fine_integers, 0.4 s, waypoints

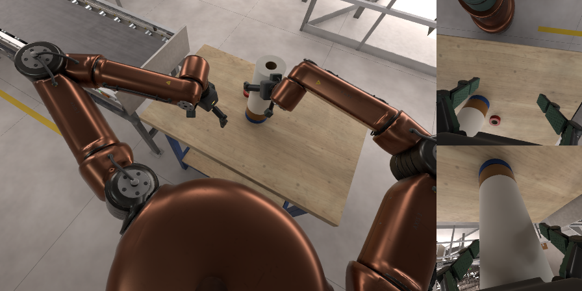R 674 160 195, 64 42 -64, -55 84 0, 138. L 452 293 148, 17 -3 -98, 15 99 0, 137. Camera 79 32 820, 37 22 -90, 50 -86 0
67362,15979,19549,-6568,21907,3053,13797,45186,29270,14835,2165,29591,-195,13750

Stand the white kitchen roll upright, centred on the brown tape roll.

59284,10612,27724,-6581,21921,3047,13797,45177,29262,14843,2168,29590,-191,13751
